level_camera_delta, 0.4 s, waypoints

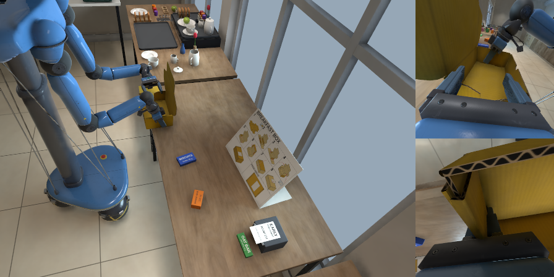R -159 1166 1185, 35 93 11, -29 -1 96, 15. L -237 1101 1391, 42 15 -89, -91 2 -42, 87. Base. Camera 1971, 7 73 68, 100 -9 0

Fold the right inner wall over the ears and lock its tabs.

R511506506500500499515 L502512501500500502501 B500500500
